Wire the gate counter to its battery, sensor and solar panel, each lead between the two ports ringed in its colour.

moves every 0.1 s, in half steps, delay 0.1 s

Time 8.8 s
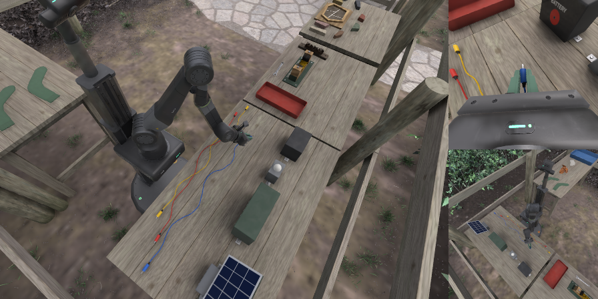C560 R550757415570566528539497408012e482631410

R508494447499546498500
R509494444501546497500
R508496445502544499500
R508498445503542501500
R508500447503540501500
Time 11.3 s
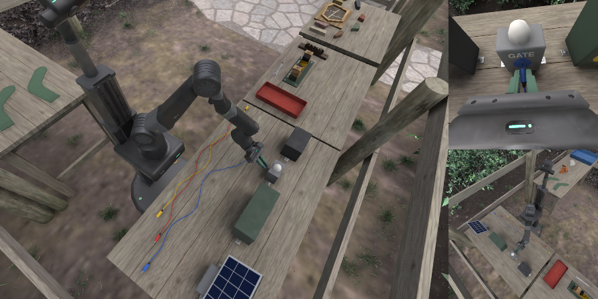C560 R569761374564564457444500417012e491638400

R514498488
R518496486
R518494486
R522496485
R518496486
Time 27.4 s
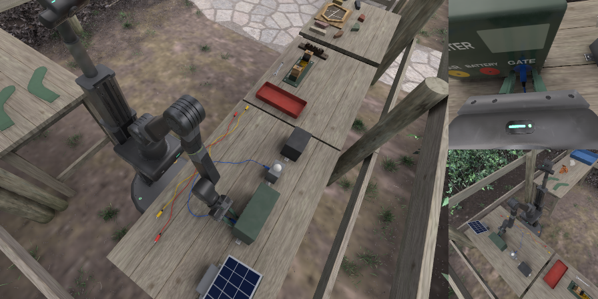C560 R524761303563566458444500417034e475636357

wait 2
R488488507
R475476513500502500500
R453460513499512498500
R433454510499522498500
R416464502501534497500
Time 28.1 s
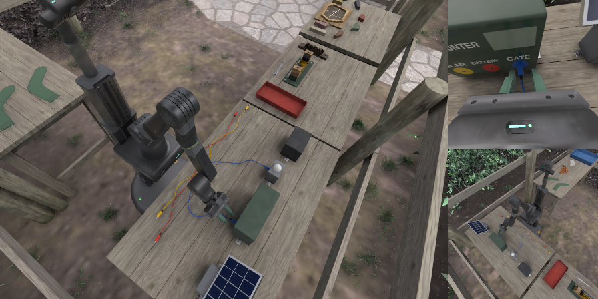C560 R515754305559565452437500422034e467629362

R404480494503544497500
R391488487502550499500
R379490485500554500500
R377492484500556500500
R380496482500558500500
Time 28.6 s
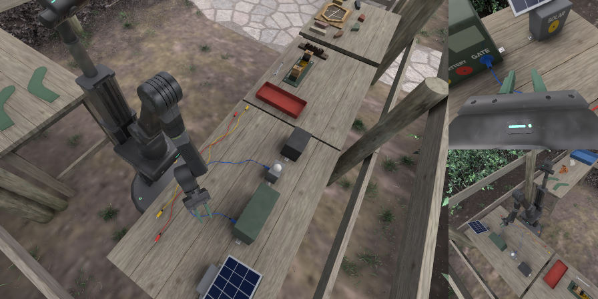C560 R485750302533565431409502458034e455621366

R384498485503558501500
R388500486503558501500
R393500486503558501500
R399498485503558503500
R409500488503556503500
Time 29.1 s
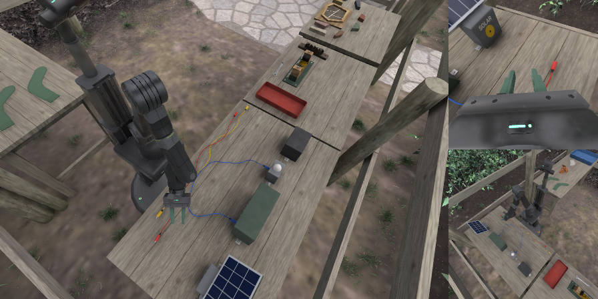C560 R456749298493566425401502511034e446619363

R423506491503552503500
R439520488503542503500
R455530486503532501500
R471528488503518501500
R486520493
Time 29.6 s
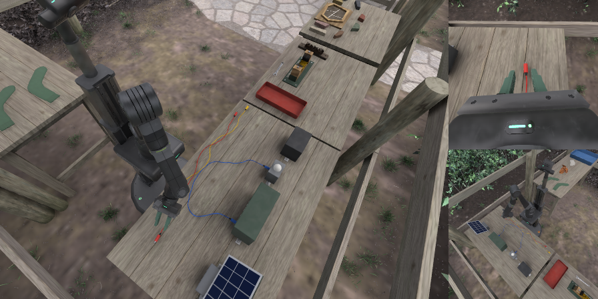C560 R441755294467568435410500544034e445623353

R495510498
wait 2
R501498502
hold
R501498502
R503498503
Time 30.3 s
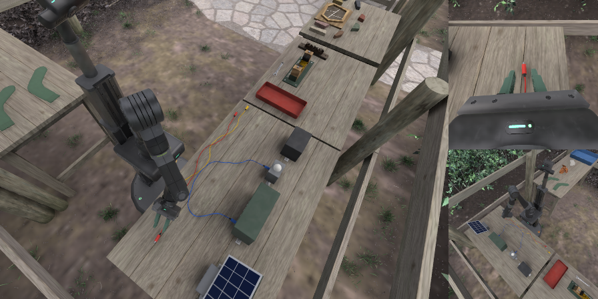C560 R440756293467568435410499544034e446624352

hold
hold
hold
R495506498499502498500
R492516492
R489528483
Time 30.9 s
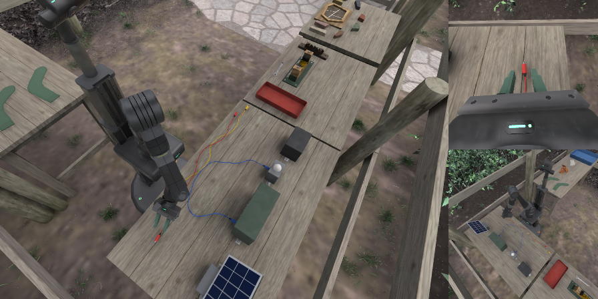C560 R440758293467568435411500545034e447626350

R485536478
R484540476
R487538479
R489532483
R493524488
